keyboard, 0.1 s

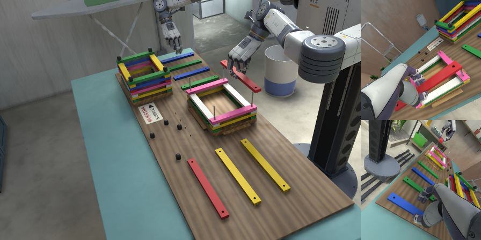R -90 690 1433, 0 100 -1, 38 -1 -93, 36, tips 15 22 124, 24 73 126, 6 72 125, -10 40 66, -21 39 59. L 155 583 969, 0 100 0, 93 0 37, 19, tips 15 -28 124, 23 -62 125, 6 -62 125, -10 -43 56, -22 -41 51. Base. Camera 756, -6 63 78, 99 10 0

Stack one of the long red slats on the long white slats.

L> a1 f3 w3 x15
